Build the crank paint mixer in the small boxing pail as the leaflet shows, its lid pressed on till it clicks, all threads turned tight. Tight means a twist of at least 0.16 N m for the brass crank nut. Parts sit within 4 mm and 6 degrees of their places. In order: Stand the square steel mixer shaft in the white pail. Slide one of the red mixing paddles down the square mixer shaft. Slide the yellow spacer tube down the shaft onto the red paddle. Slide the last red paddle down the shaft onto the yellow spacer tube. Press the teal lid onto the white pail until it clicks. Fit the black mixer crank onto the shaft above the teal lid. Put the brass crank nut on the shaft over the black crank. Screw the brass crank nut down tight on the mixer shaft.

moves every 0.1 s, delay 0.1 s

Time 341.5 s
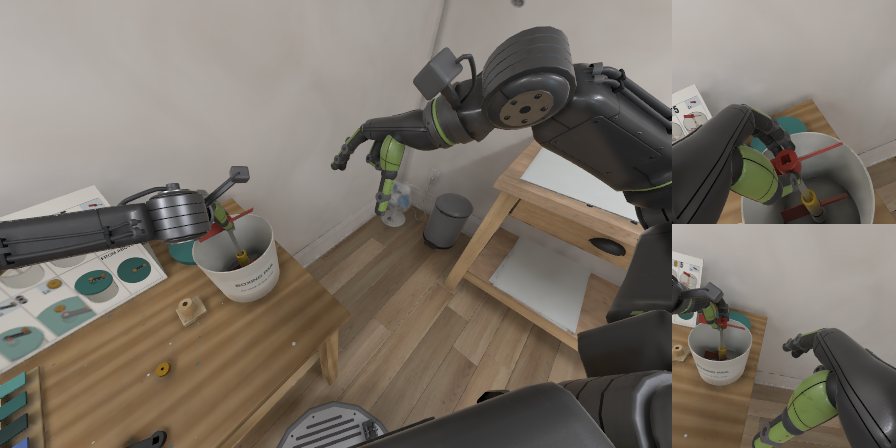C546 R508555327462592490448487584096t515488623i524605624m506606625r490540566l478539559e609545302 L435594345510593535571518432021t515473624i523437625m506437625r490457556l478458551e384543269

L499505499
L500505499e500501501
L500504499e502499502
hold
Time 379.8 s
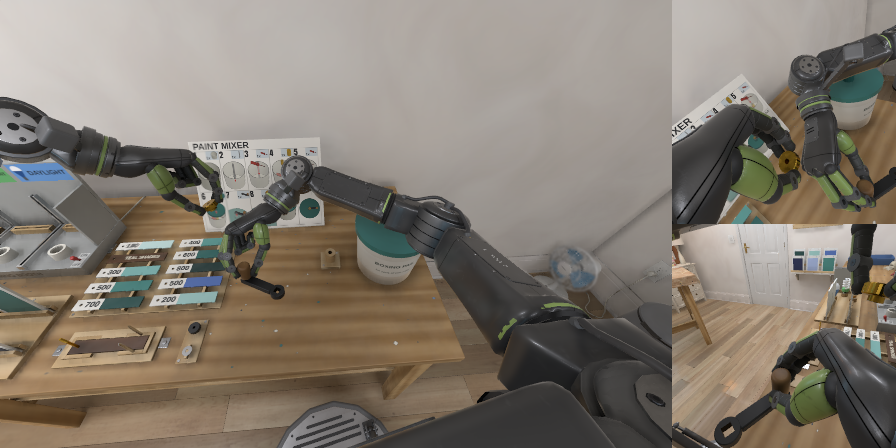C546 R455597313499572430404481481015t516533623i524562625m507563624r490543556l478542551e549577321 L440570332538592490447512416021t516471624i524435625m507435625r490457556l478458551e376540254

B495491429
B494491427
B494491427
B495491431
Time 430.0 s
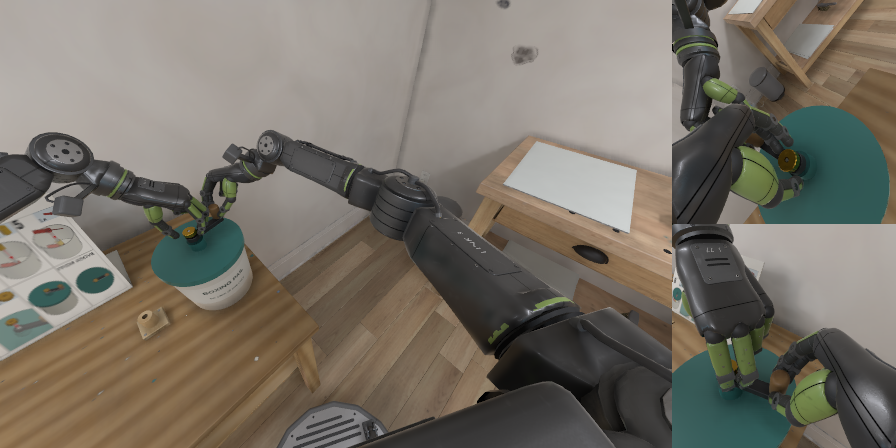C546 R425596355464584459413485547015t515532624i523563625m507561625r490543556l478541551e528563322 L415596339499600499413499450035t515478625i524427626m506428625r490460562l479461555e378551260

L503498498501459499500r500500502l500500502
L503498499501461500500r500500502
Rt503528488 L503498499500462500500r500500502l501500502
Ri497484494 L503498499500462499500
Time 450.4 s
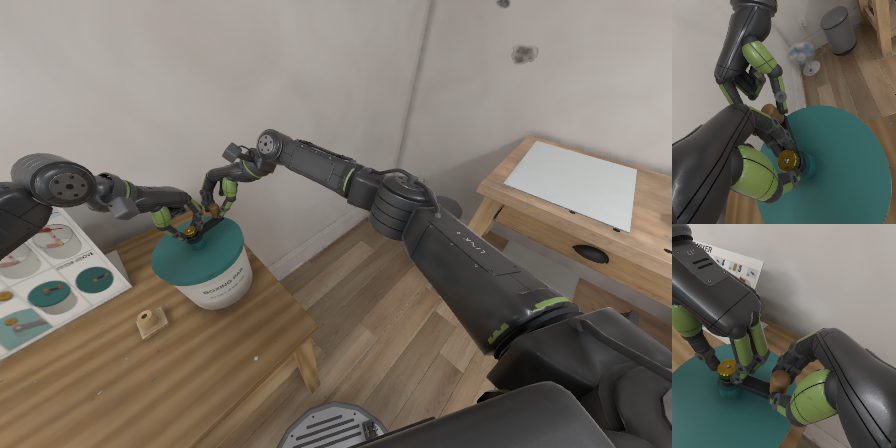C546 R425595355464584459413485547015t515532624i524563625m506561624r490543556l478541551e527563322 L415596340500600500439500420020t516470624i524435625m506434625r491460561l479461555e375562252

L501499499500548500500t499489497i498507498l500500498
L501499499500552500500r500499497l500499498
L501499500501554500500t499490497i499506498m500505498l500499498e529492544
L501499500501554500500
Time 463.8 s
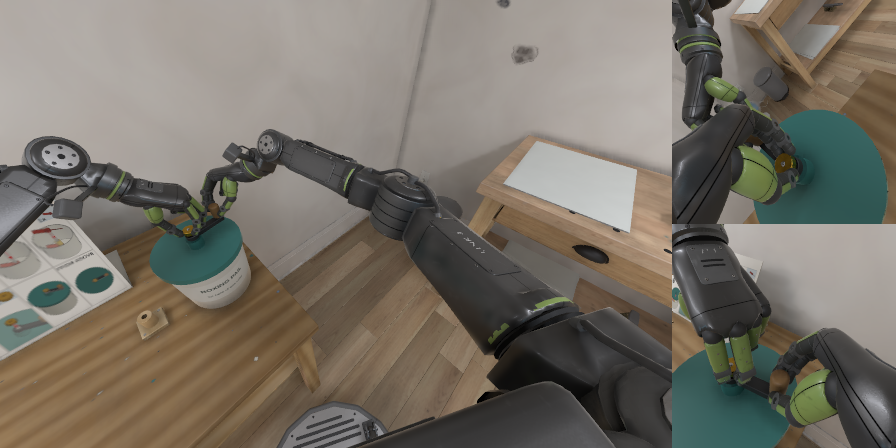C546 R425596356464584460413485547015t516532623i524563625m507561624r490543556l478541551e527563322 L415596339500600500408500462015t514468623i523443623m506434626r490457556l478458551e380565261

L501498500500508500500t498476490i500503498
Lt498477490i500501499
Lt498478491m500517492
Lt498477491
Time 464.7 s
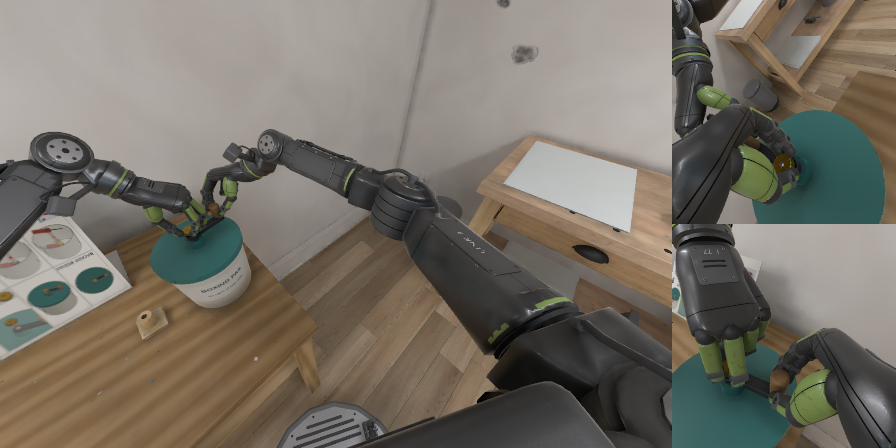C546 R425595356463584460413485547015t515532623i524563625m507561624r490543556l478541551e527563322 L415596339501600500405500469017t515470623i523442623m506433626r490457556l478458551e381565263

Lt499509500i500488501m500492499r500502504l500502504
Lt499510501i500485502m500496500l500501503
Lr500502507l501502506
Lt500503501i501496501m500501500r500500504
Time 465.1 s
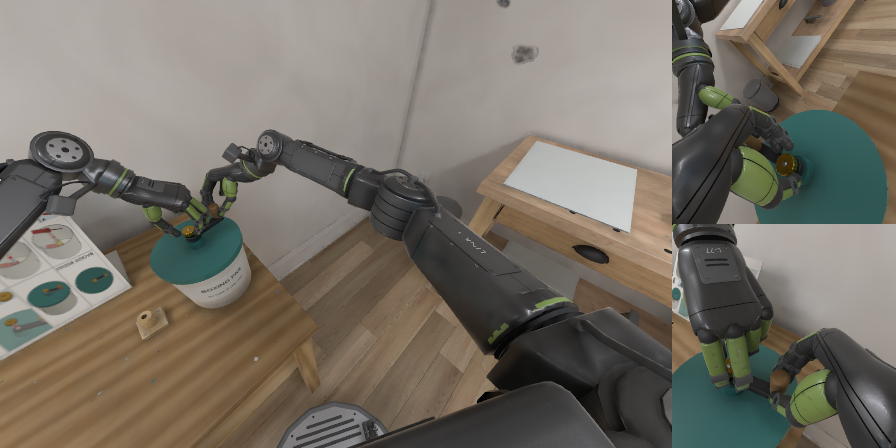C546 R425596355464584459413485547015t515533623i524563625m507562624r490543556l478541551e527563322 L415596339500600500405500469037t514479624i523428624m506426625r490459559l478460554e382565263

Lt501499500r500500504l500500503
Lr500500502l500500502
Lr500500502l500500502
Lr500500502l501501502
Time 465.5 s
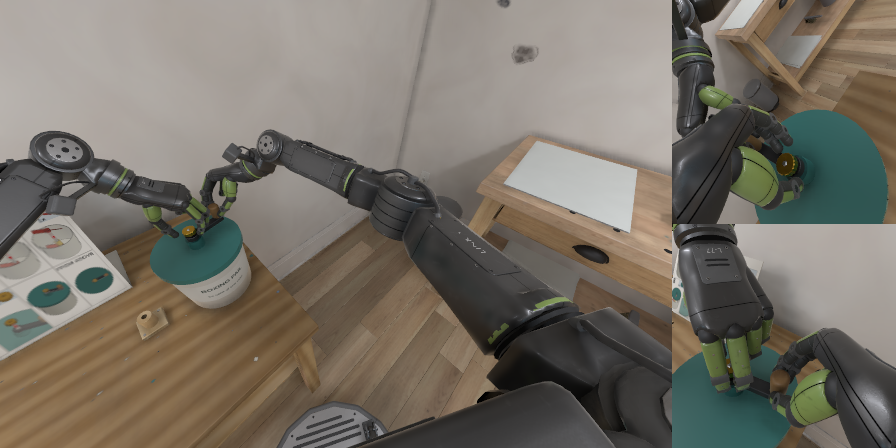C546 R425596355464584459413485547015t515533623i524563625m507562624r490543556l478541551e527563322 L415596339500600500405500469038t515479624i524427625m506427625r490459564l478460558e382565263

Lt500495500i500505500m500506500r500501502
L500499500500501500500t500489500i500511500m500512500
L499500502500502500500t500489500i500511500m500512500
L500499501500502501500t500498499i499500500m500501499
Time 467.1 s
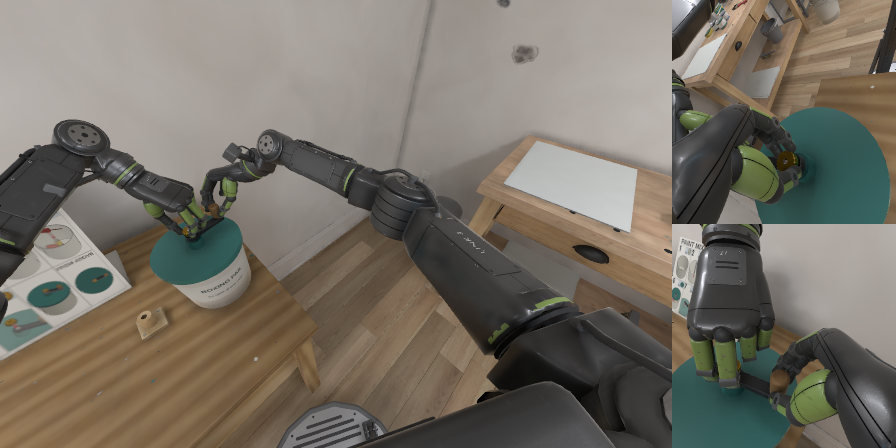C546 R425596355464584459413485547015t515532624i524563625m506561625r490543556l478541551e527563322 L414596340500600500400500506017t519468623i524438624m505435625r490459558l479459552e389563273

Rt500528488i497484494 Lt498469486r499499499l500499499
Rt500527488m500490496 L502499499500501500500
L502499499500505500500t497470486r499499499
L502499500500509501500
L502499500500511501500t496471487i498513495m501517493r500498499
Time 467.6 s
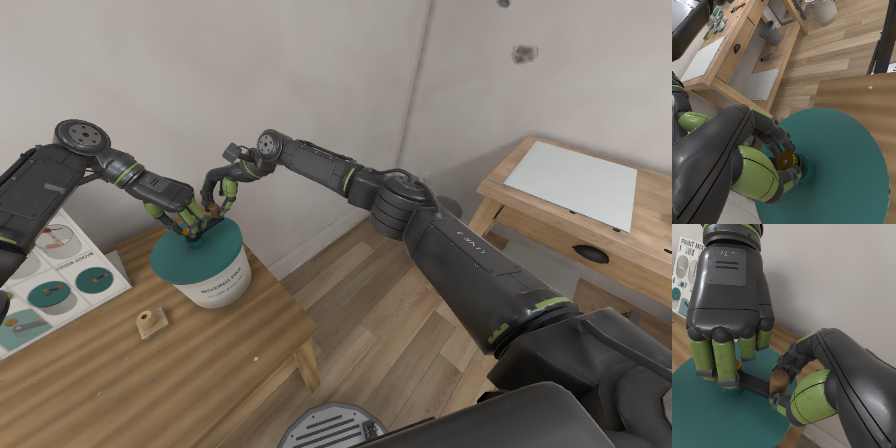C546 R425596355464584459413485547015t515532624i524563625m507561624r490543556l478541551e527563322 L414596340500600500401501511017t519468623i524438624m505435625r490458556l478458551e391562275

L502499499500511500500
L502499499500509500500
Rt500528487m499490496 L501499499500506500500t493471487i498512496
R502499498500500500500 L501499498500498500500
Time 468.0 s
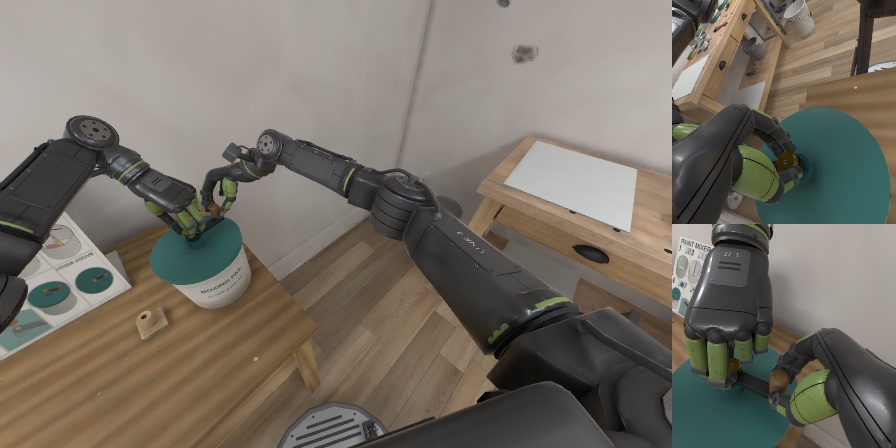C546 R425596355464584459413485547015t515532624i524563625m507561624r490543556l478541551e527563322 L414596340500600500403500524017t520468623i524438624m507435625r490457556l478458551e393561277

hold
hold
R502499499 L502499499
Lt492471487m499517493
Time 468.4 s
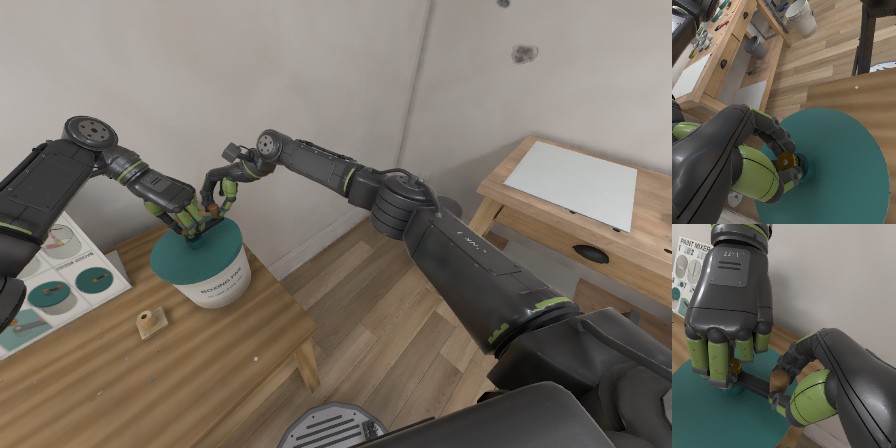C546 R425595355464584459413486548015t516532623i524563625m506561624r490543556l478541551e527563322 L414596340501600500402501521017t519468623i524438624m507435625r490457556l478458551e393562277

Rt500531486i497482493m500489496 L502499499500502500500t491472487i498511496m499516493
L503499499500505501500t491472488
L503500499500508501500t491473488i498510496
L503500499500510500500
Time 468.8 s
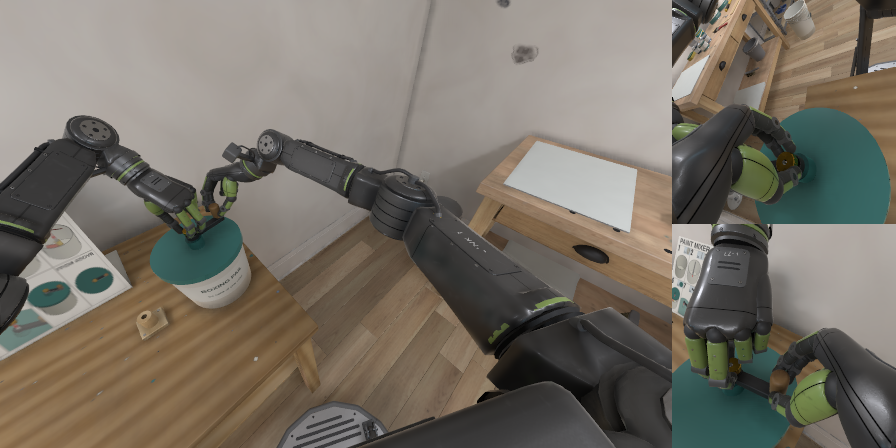C546 R425596356464584459413486548015t516532624i524563625m507561624r490543556l478541551e527563322 L414596340500600500403500525017t518468623i524439624m506434625r490457556l478458551e394561278

L503499501501508500500i498506498m500518492
hold
Lt495472487m499520491
Rt500530487i497483493
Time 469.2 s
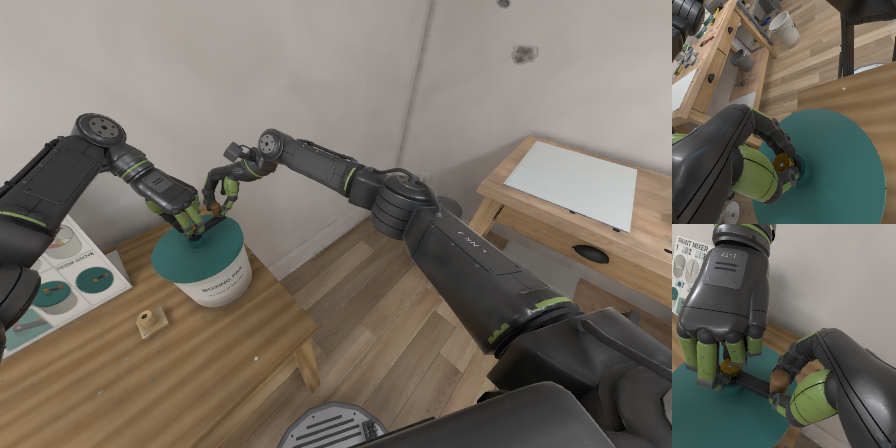C546 R425596356464584460414486548015t515532623i524563625m507561624r490543556l478541551e527563322 L414596340500600500406500533014t515467623i523443623m508433625r490457556l478458551e395561280

hold
L504499500501501500500t494473488
L503499500501505500500
L503499500500510500500
L504499501500512500500t494474488i500503499m498519491
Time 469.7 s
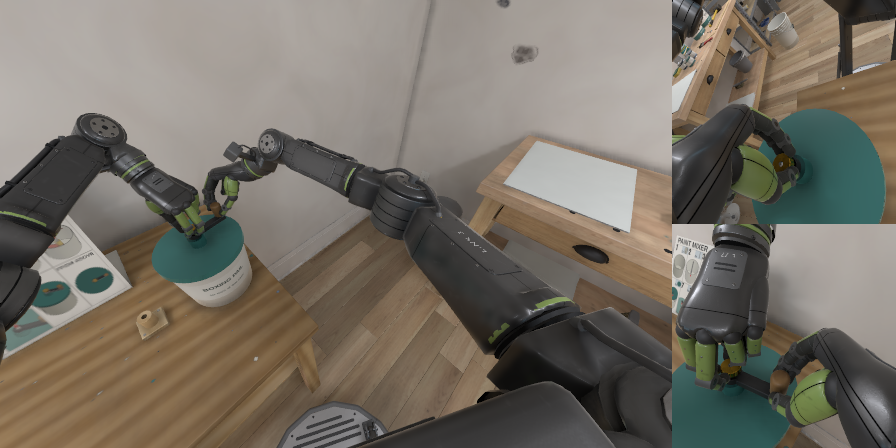C546 R425595356464584460414486548015t515532624i523563625m507561624r490543556l478541551e528563322 L414596340500600500407500538013t515466623i523443623m508434625r490457556l478458551e397560281

L505499502501512500500t495477490i500499500e514489511
Rt501531486 L504499501501508500500t495480491i500497501e509490507
L504498501t495482492i499502499m497517493
hold
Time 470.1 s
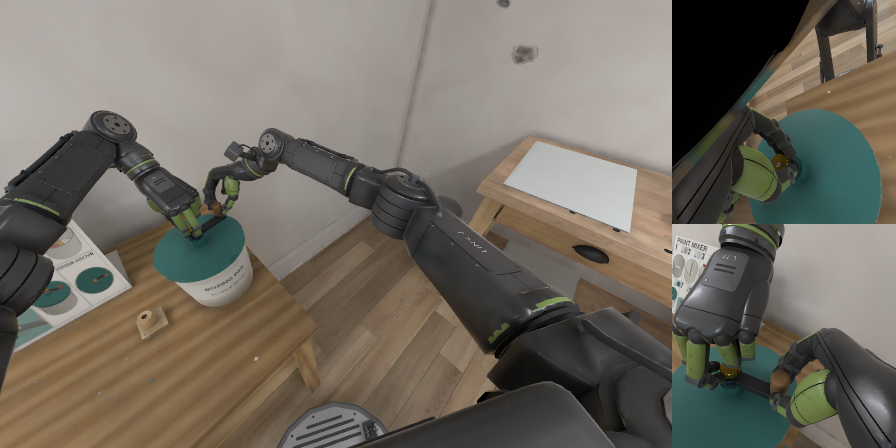C546 R426595357464584460414486548015t514532624i523562625m507561624r490543556l478541551e527563322 L414597340500600499413500549010t515464622i522444622m509434625r490457556l478458551e399557283

hold
Lt496486495i500501500m499513495
Lt498495498i500499500m500505498
Lt500501500i500498501m501499500
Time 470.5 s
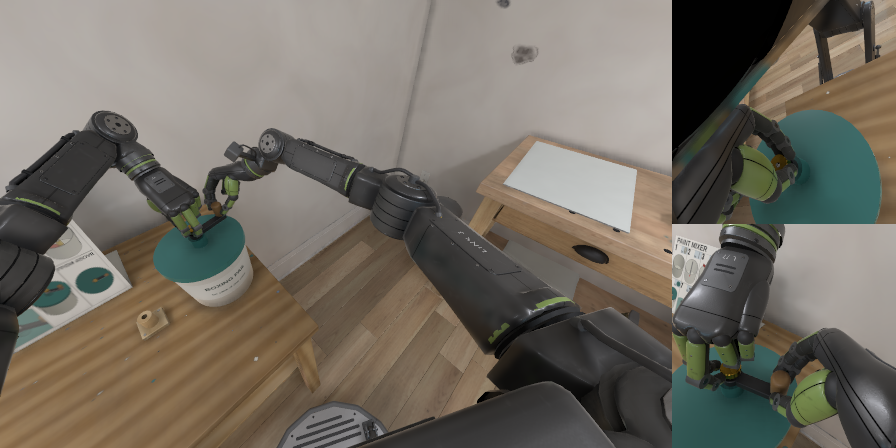C546 R426595357464584460414485548015t514532624i523562625m507561624r490543556l478541551e528563322 L414597340500600499413500550009t515464622i522447621m507433625r490457556l478458551e400557283

Lt499503500i500496501m500497500
Lt498505500i500494501m500496500
Lt497512501i501486502m499493499r500502503l500502504
Lt498514502i501483503m499494500r500501503l500501503
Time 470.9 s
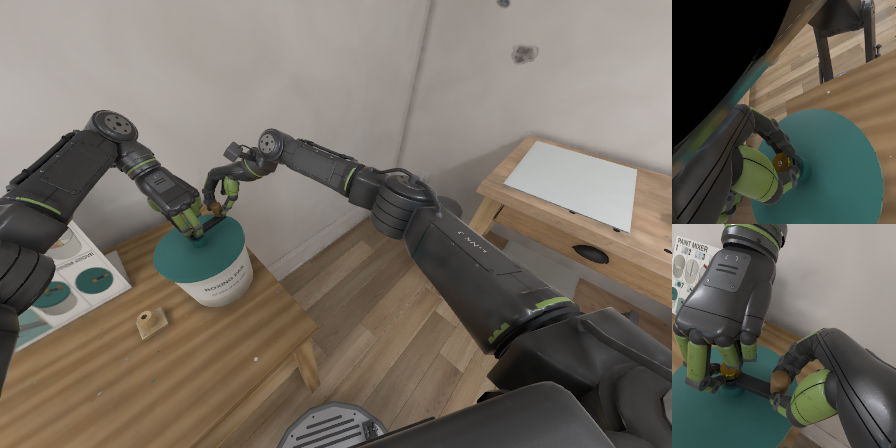C546 R425595356463584460414485548015t513532623i523562625m507561624r490543556l478541551e527563322 L414596340500600500413500550019t516469622i522440623m507429625r490457556l478458551e400557283

Lt499510502i501483502m499499500r500502506l501502506
Lt500504501i501493501r500501503
Lt501500500i501501500r500500502l500500503
Rt503531486m499488495 Li500504500r500502503l500500502
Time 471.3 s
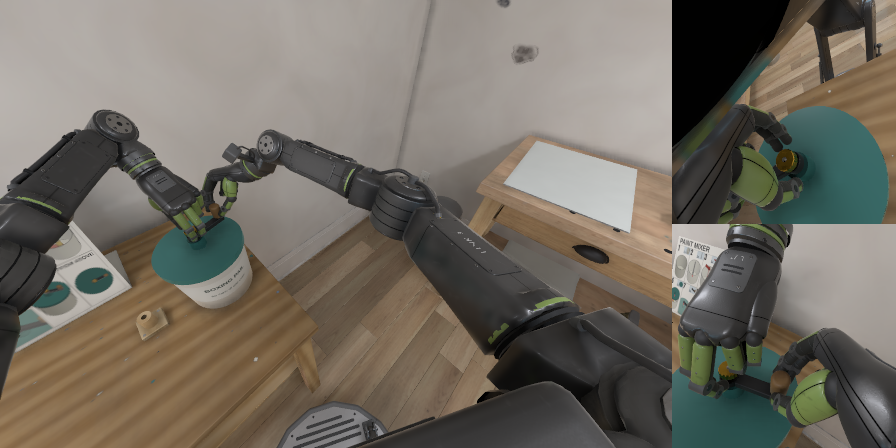C546 R425596355464584459413485548015t513532623i523562625m507562625r490543556l478541551e527563322 L414596340500600500413500550040t514480624i524423625m506427625r490459561l479461557e400557283

L502499498r500502503l500500502
Lr500501503l501501502
Lr500500502
hold
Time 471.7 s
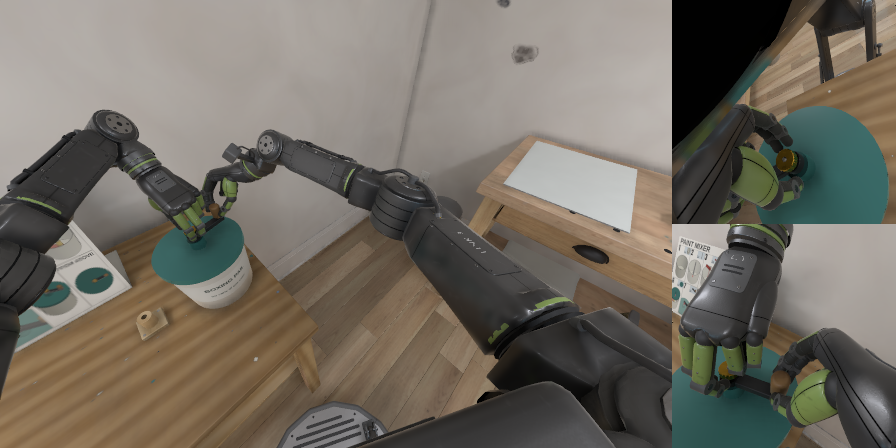C546 R425596355464584459413485547015t513532623i523562625m507561625r490543556l478541551e527563322 L414596340500600500413500550038t515479624i524427625m506427625r490460565l479461559e400557283

hold
L502499497r500499501
hold
L501499498
Rt504531486
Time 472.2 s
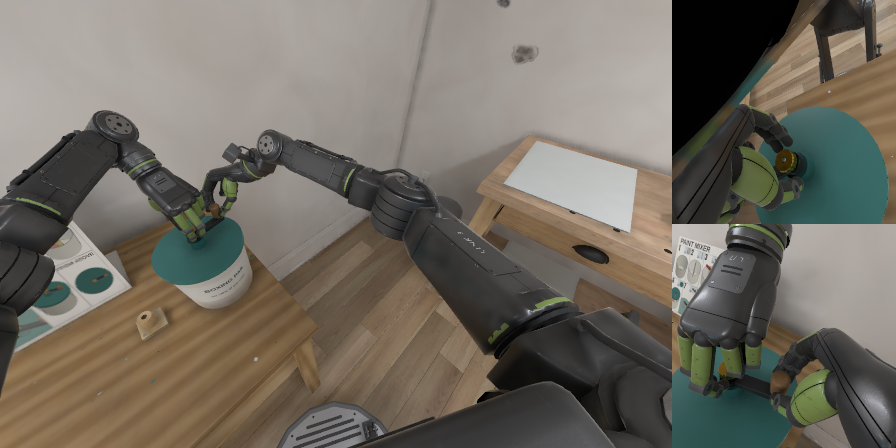C546 R425596355464584459413485547015t513532623i523562625m507561625r490543556l478541551e527563322 L414597340500600500413500550037t515479624i524427625m506427625r490460566l479461559e400557283

hold
R503498497500503500500
R506498495500508500500
R509498493500512500500
R510499492500513500500
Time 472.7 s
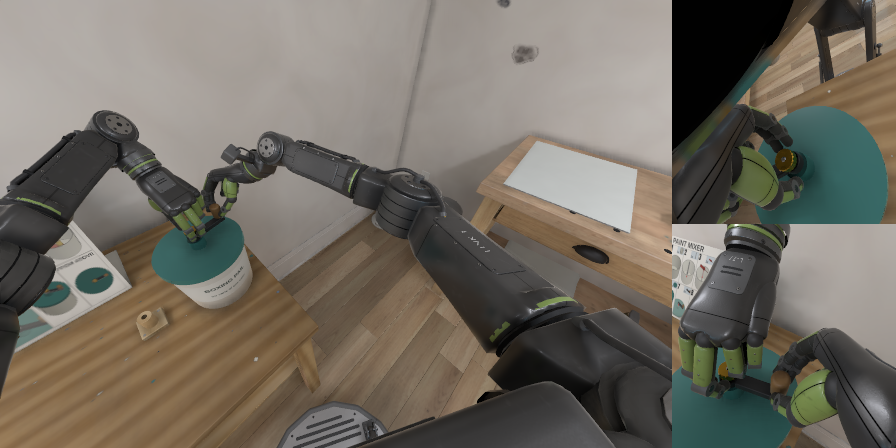C546 R426596354461584463417486554015t513532623i523562625m507561625r490543556l478541551e535563324 L414597340500600500413500550037t515479624i524427625m506427625r490460566l479461559e400557283

R509499492500513500500
R507498491500512500500
R506498493500509501500
R503499496
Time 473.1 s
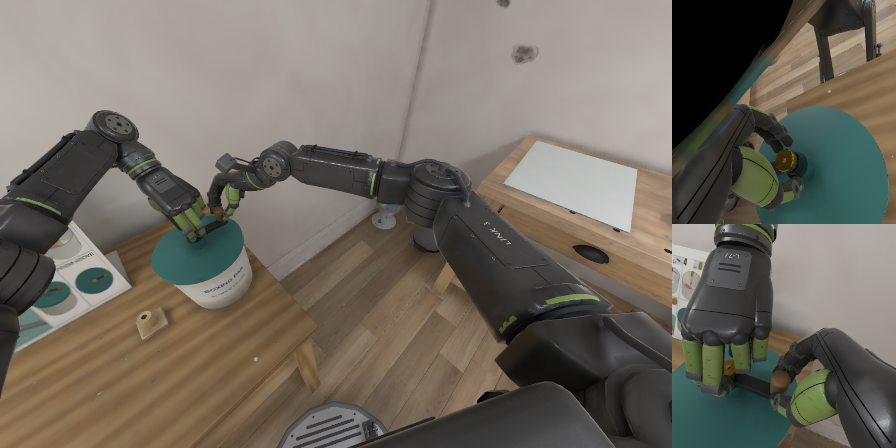C546 R429595352454584471429485569015t514532623i523562625m507561625r490543556l478541551e543558326 L414597340500600500413500550037t515479624i523427625m506427625r490460566l479461559e399557283

R501499499499499500500
R498498501499494500500
R498499502500493500500t505531486
hold
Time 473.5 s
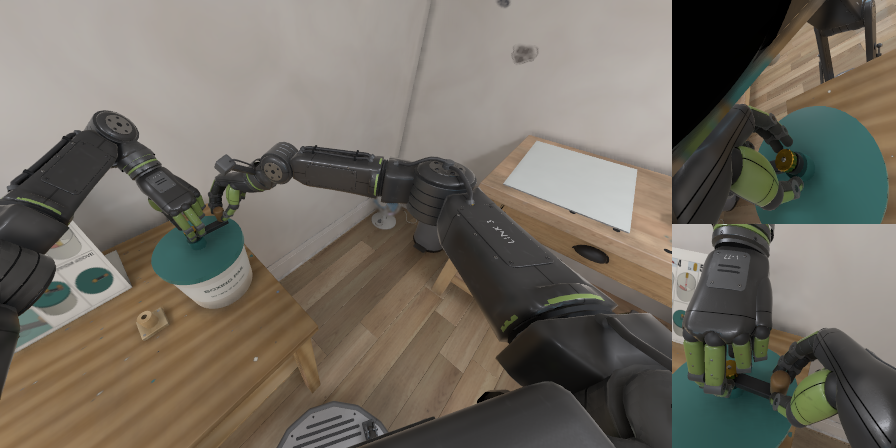C546 R428596352455584469427485567015t514532623i523562625m507561625r490543556l478541551e541560326 L414597340500600500413500550037t515479624i524427625m506427625r490460566l479461559e400557283

hold
hold
hold
hold
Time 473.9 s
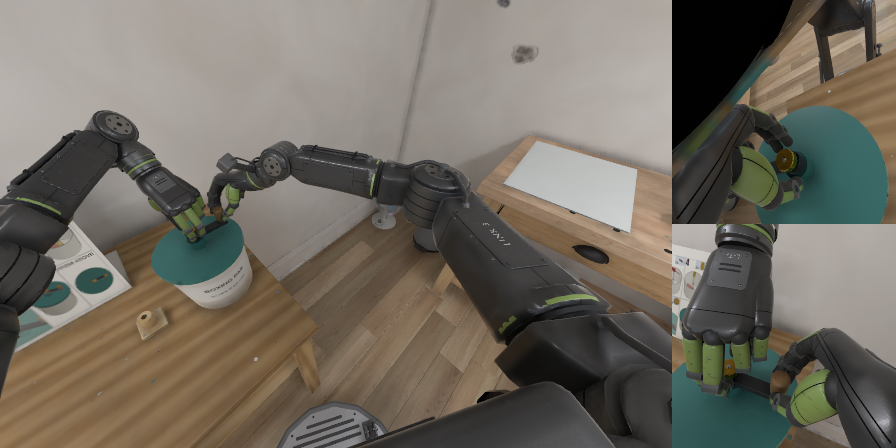C546 R428596353456584469426485565015t514532623i523562625m507561625r490543556l478541551e540560325 L414597340500600500413500550037t515479624i524427625m506427625r490460566l479461559e400557283

Le502492503
Le501488502
Re498498500 Le502488502
Le502490503
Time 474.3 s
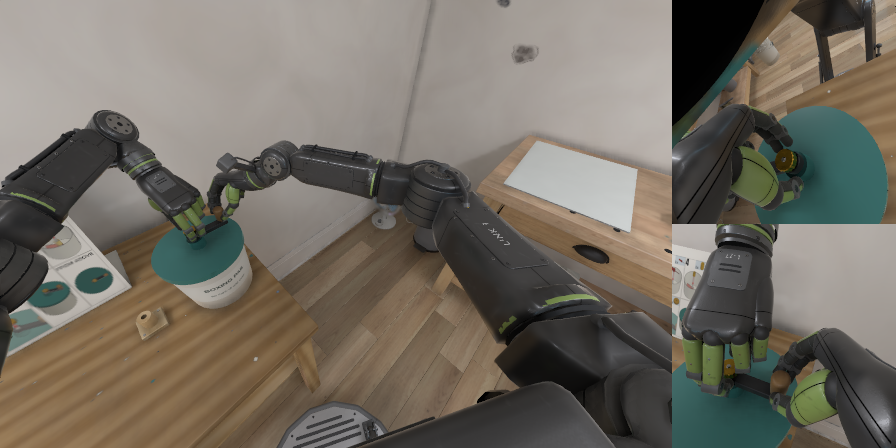C546 R428596353456584468426485565015t514532623i523562625m507561625r490543556l478541551e540559326 L414596340500600500413500550037t515479624i523427625m506427625r490460566l479461559e399553283

Le504489503
Le504490502
hold
hold
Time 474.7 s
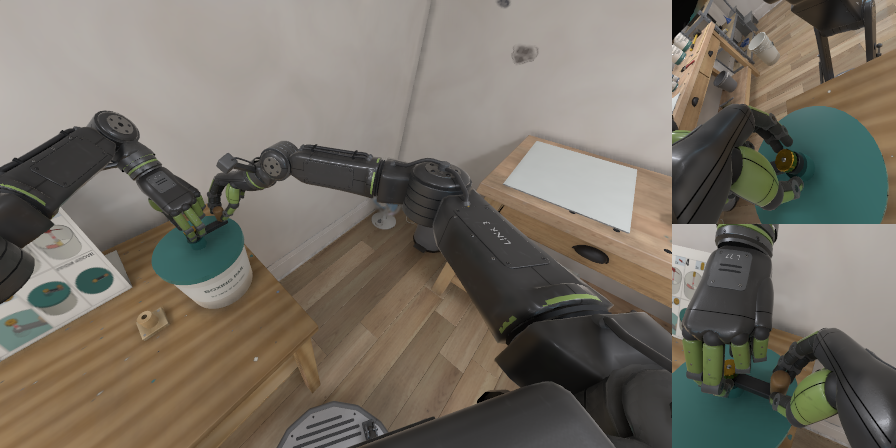C546 R428596353456584469426485565015t514532623i523562625m507561625r490543556l478541551e541559326 L414597340500600500413500550037t515479624i523427625m506427625r490460566l479461559e399549282

hold
Rt504524490i499487495m499491496 Lt500501500i500499500m500499500
Rt501509498i500496499m500497499
Rt500499500i500501500m500501500
Rt500497500i499503500m500503500
Rt500495500i499505500m500505500
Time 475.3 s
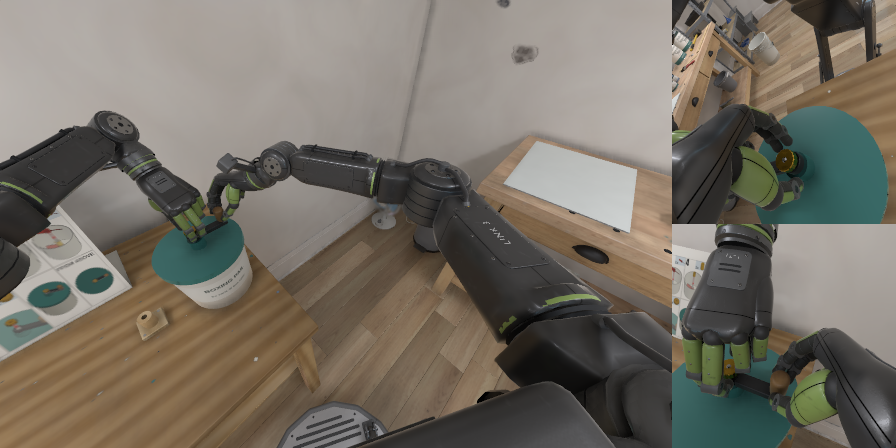C546 R428596353456584469426485565018t514530624i524564625m506562625r490543556l478541551e540559326 L414597340500600500413500550039t515480624i524426625m506426625r490460566l479461559e398550282

Rt500488500i500513500m500513500r500498504l500499502
Ri500510500m500511500r500499504l500498505
Rt501493500i500505500m500507500r500498507l500499504
Rr500500504
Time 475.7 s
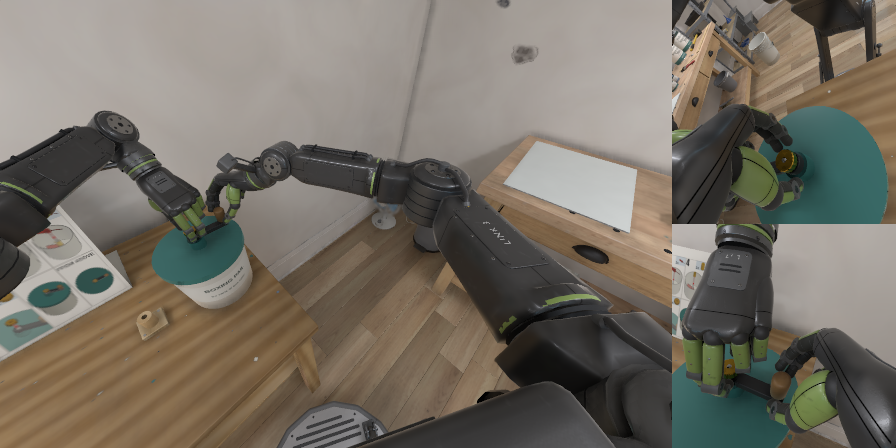C546 R428596353456584468426485565038t514521624i523574625m506573625r490541559l478540553e540559326 L414597340500600500413500550039t515480624i524426625m506426625r490460566l479461559e398550282

Rr500500503l501500502
R501496499m500500501r500500502 L502496499
R502482498r500500502 L502483499
R506468498r500500502l500500502 L502470498500498500500
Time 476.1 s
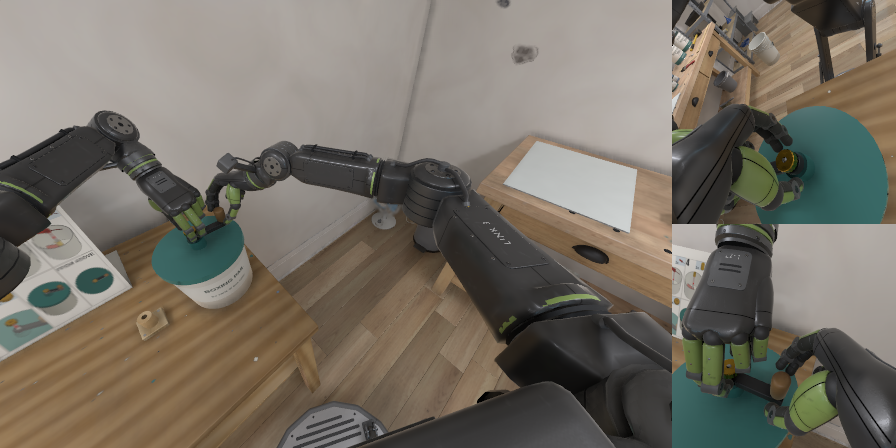C546 R428596353456584468426485565041t515519624i523574625m506575625r490541563l478540557e540559326 L414596340500600500413500550039t515480624i524426625m506426625r490460566l479461559e399549283

R522467497501498499500r500500502 L504464497498491499500
R538472496501497498500 L505464497495482498500
R549480496502496498500r500499501e541491502 L506470498494477497500
R553486496502496498500l501499501e545494498 L506479498493476497500e492493493
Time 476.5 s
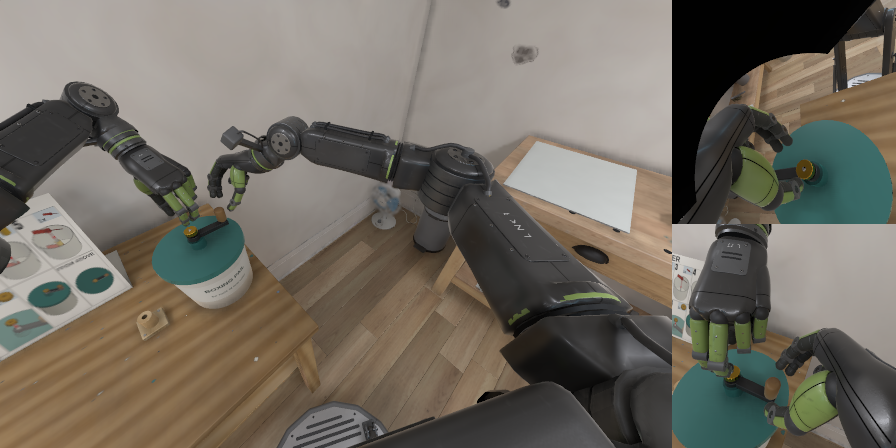C546 R437583352458585469424486563041t515519624i523574625m506575626r490541566l478540559e549553327 L415583340502600496407503537039t515480624i524426625m506426625r490460566l479461559e398544282

R554489496502496498500e545497497 L505482498493475497500e489494490
R554489495502495497500 L504482498494475497500e486495487
R554489495502495497500 L505482497494475496500
R554489495502495497500 L505483497493475496500
